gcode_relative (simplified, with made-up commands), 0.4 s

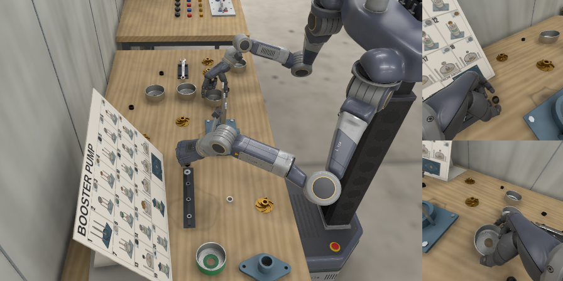R 471 -222 36, 0 39 -92, 100 0 0, 53, tips 15 0 124, 15 93 125, 7 43 72, -10 40 64, -21 39 58. L 581 135 49, -7 -39 -92, -99 17 0, 19, tips 15 -23 124, 16 -70 125, 6 -43 74, -10 -40 66, -21 -39 60. Base. Camera 586 985 959, -6 -71 -70, -100 7 2

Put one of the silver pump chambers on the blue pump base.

T1 G91 G1 X-1.6 Y22.6 Z67.9 A0.0 B0.3 C-7.8 S37.8
T1 M100 (thumb) -0.1 4.2 -0.7
T1 M100 (index) -0.1 -2.1 -0.4
T1 M100 (middle) 0.0 0.1 -4.4
T1 M100 (ring) 0.2 -0.4 -3.9
T1 M100 (little) 0.5 0.0 -2.4
T2 G91 G1 X0.0 Y0.0 Z0.0 A0.0 B0.0 C0.0 S18.5
